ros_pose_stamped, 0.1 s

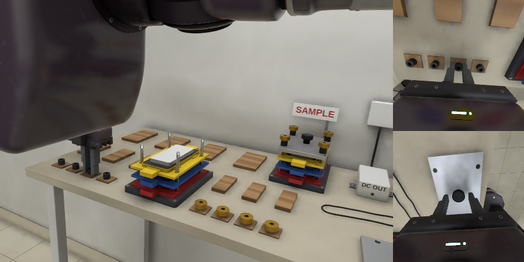R 371 -522 42, 0 0 -100, -100 -6 0, 48. L 351 207 18, 0 0 -100, 1 -100 0, 17. Base. Camera -201 -371 354, 86 43 -28, 46 -89 6
right_pose: {position: {x: 0.3711, y: -0.5223, z: 0.0418}, orientation: {x: 0.729, y: -0.685, z: -0.001, w: 0.000}}
right_gripper: {position: 0.0481}
left_pose: {position: {x: 0.3515, y: 0.2075, z: 0.0183}, orientation: {x: -1.000, y: -0.003, z: 0.001, w: 0.002}}
left_gripper: {position: 0.0169}
base: {forward: 0.0000, left: 0.0000, turn_left: 0.000}

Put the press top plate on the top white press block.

right_pose: {position: {x: 0.3713, y: -0.5226, z: 0.0327}, orientation: {x: 0.729, y: -0.685, z: -0.001, w: 0.000}}
left_pose: {position: {x: 0.3513, y: 0.2064, z: 0.0185}, orientation: {x: -1.000, y: -0.003, z: 0.000, w: 0.001}}
left_gripper: {position: 0.0000}
base: {forward: 0.0002, left: 0.0000, turn_left: 0.000}
